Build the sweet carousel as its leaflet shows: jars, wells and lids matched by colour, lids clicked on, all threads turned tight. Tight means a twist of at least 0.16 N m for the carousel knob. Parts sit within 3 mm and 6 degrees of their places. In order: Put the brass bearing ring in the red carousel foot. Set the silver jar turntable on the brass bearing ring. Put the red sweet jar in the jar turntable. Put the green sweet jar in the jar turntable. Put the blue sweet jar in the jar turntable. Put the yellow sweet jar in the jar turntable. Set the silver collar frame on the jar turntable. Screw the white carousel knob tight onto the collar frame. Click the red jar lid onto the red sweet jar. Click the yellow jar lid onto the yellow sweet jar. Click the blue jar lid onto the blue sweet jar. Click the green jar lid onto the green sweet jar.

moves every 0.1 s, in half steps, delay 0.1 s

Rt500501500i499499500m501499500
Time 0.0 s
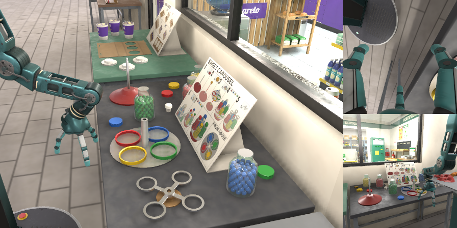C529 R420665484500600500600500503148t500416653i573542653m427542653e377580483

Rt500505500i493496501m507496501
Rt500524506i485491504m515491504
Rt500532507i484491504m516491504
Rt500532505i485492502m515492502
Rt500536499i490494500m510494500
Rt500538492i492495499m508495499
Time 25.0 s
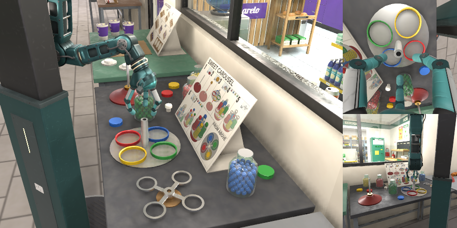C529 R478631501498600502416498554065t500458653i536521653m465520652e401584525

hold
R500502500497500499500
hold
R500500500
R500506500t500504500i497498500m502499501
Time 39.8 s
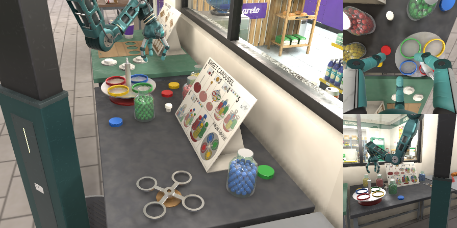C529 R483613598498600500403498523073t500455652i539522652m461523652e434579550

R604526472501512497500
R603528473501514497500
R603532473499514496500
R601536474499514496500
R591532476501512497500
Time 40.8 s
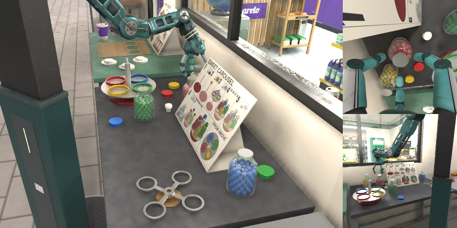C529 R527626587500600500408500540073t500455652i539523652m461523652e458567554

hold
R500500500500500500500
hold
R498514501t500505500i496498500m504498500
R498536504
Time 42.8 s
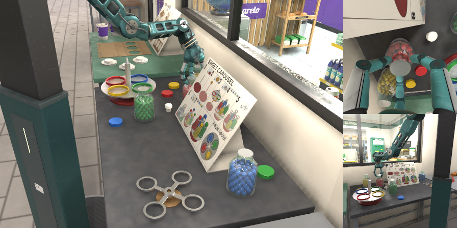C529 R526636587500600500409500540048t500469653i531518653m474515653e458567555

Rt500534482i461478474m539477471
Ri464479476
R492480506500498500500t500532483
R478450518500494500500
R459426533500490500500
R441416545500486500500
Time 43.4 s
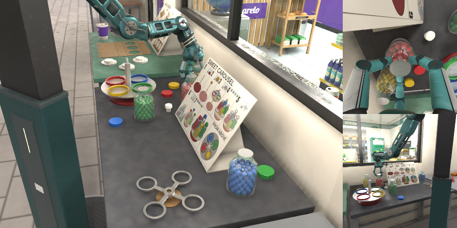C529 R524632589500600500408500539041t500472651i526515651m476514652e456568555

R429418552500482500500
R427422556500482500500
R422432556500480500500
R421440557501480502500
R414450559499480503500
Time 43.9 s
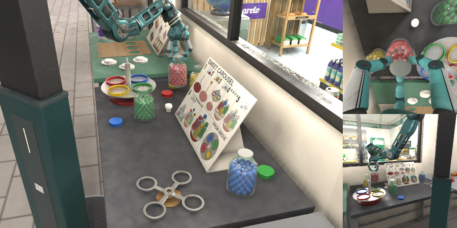C529 R507613601501600500403501525040t500472651i526515651m476514652e447571558

R410460560498480501500
R406470560500478500500
R403480557501478502500
R401488554501478502500i464479477m537477473
R399496551498478501500m537477473
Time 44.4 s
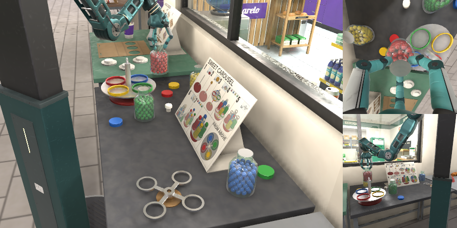C529 R483605616501600500400500506040t500472651i526515651m476514652e437572563

R395502546500478500500m537477473
R395508541501478502500m537477473
R392510531501478502500m537477473
R390512517501478502500m537477473
R391514493500476500500m537477473
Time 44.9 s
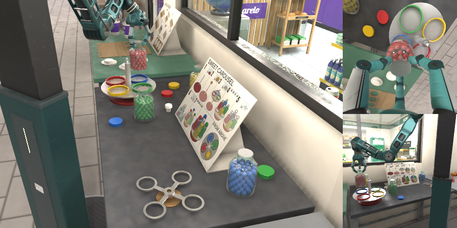C529 R456606628500600500401500486040t500472651i526515651m476514652e425573565

R397516467500474500500m537477473
R415514451501476502500m537477473
R438510446499480503500i465478477m537477473
R465506461498488501500i465478477m537477473
R486502480i465478477m537476473
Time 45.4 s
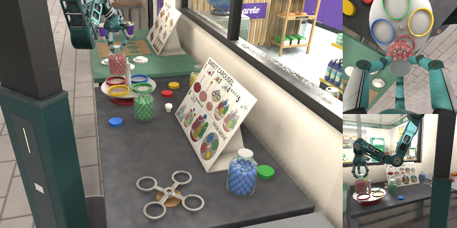C529 R432611620500600500406500466040t500472651i526515651m476514652e416580553

Ri465478477m537476473
Ri465478477m537476473
Ri465478477m536476473
R498506501i465478477m536476473
R498522501i465478477m536476473
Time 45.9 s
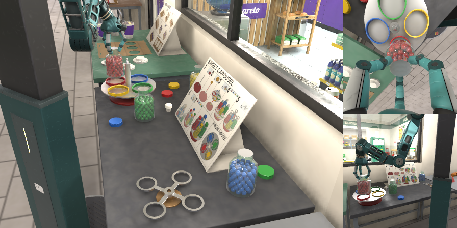C529 R431612618500600500407500464040t500472651i526515651m476514652e415581551

R498532501i465478477m536476473
R498530501i465478477m536476473
R499524503i465478477m536476473
R501518502i465478477m536476473
R503510501i465478477m536476473
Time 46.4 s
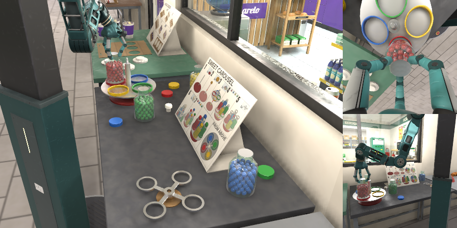C529 R430619618500600499407500464040t500472651i526515651m476514652e415581549

Ri465478477m536476473
Ri465478477m536476473
Ri465478477m536476473
Rt500530484i466479478m535477474
R499502498t500515494i482489492m518487491
R499502498500502500500t500499500i500500501m500500501
Ri501500500m499500500
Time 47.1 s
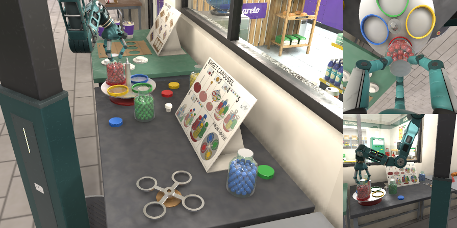C529 R431621619500600500407500464041t500472651i526515651m476514652e415581549

R500500500500498500500t500499500i501501500m499501500
R502480499t500499499i501501499m499501499
R503448493500500500500t500498500i502501500m498501500
R514432471500508500500t500490500i509505500m490506499
R530438438500516500500t500487501i512507501m486508500
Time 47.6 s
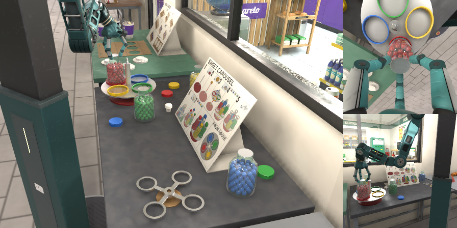C529 R431616618500600500407500464047t500468651i529517651m473516652e415581550

R543462412498522501500i509505501m489506500
R552492399498524501500
R555514396498528501500t500498500
R555524401499530498500
R557526403499532498500t500499500
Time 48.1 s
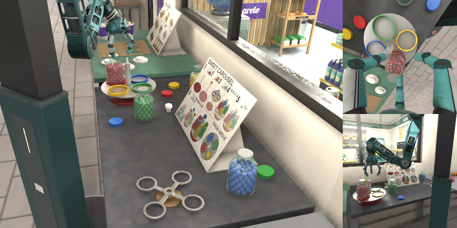C529 R442609597499600500402499482073t500456652i539523652m461523652e417584537

R558526401499534498500
R559528403499538498500
R563532405499540498500
R568538412500538500500
R571544419499538498500
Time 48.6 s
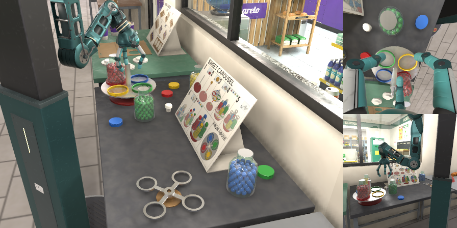C529 R457616572500600501401500514074t500455652i539523652m461523652e415586520

R565544433499534498500
R555540445497528499500
R537528465499518498500
R519512485
hold
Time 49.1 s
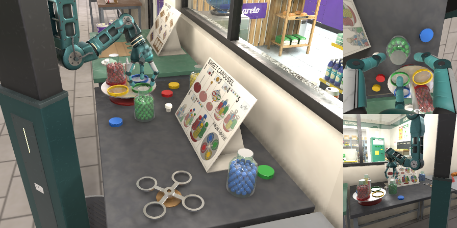C529 R472626556499600501408499540074t500455652i539523652m461523652e411585518

hold
R499500503
hold
R501506502t500503500i497498500m503498500
R500524500t500505500i496498500m504498500
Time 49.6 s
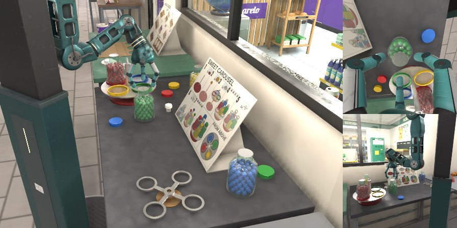C529 R473626556500600500408500540074t500455652i539523652m461523652e411585518

R499544498i496498500
R499546498t500505500i496498500m504498500
R499536498t500505499i493496499m507496499
R499520498t500516495i479488493m521488493
Rt500504499i494497499m505497499
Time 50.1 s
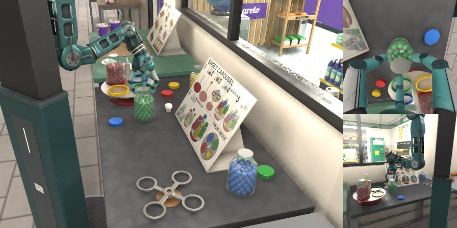C529 R473635556500600500408500540061t500462652i534519652m466520652e410585517

R500500500t500496502i505503502m495503502
Rt500492503i508505503m491505503
Rt500500502i503502502m497502502
Rt500505500m499500500
Ri499499500
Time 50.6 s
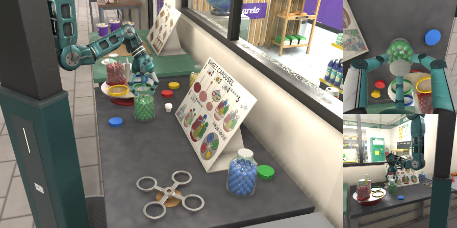C529 R473636555500600500408500540059t500462653i533519653m467519653e410585516

Rt500506500
Rt500505500i500500499
Rt500505500
Rt500508497i488493496m510494497
Rt500520491i472484488m526485489
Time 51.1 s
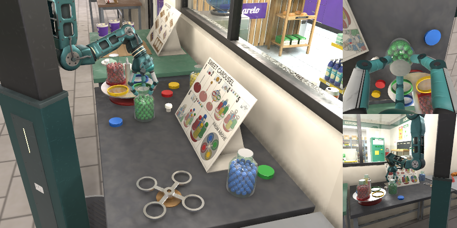C529 R473636555500600500408500540052t500470653i531518652m468518652e410585516

Rt500530483i461478476m538478477
Rt500531483i462478475m535480478
R499492503t500530483
R498462508500498500500t500529484
R499430516500496500500i463478475
R498408528500492500500
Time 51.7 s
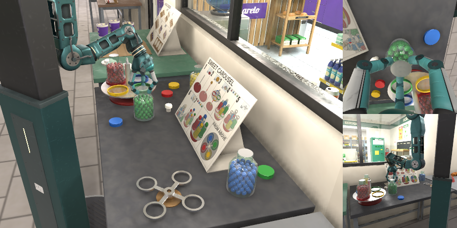C529 R472634556500600500408500540040t500474651i526515651m475515650e410585517

R496402539500488500500
R494408558500484500500
R491428574500480500500
R488458591500478500500
R484480601500478500500
